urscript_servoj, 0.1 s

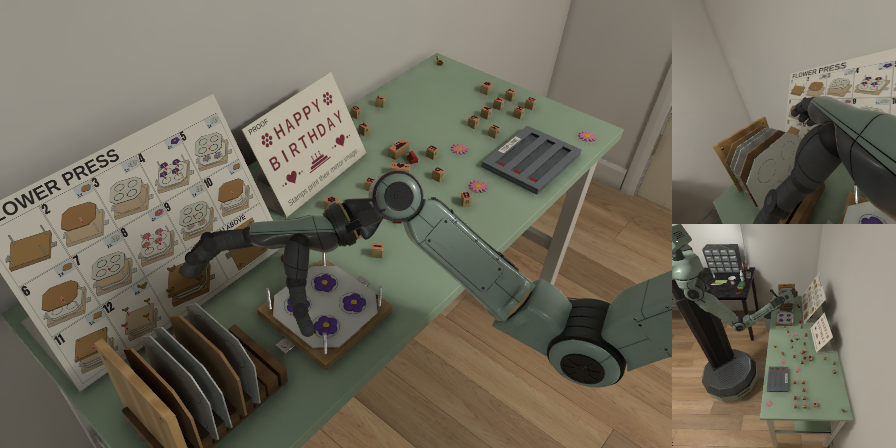R joints -64 25 97 50 -69 13, 168 672 160, -72 40 -56, 33 92 23, 115, tips 19 -37 132, 27 148 133, 5 149 134, -16 149 130. Torso joints 535. Base. Camera -359 512 823, 72 4 -69, 5 -100 -1
servoj([-1.1221, 0.4427, 1.6845, 0.8808, -1.1998, 0.2306])
rq_move(0)
set_thumb([0.019, -0.037, 0.132])
set_index([0.027, 0.148, 0.133])
set_middle([0.005, 0.149, 0.134])
set_ring([-0.016, 0.149, 0.130])
set_torso([0.535])
set_base([0.000, 0.000, 0.0000])

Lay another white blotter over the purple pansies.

servoj([-1.1231, 0.3798, 1.6672, 0.9240, -1.0676, 0.2991])
set_ring([-0.016, 0.149, 0.129])
set_base([0.000, 0.000, 0.0003])
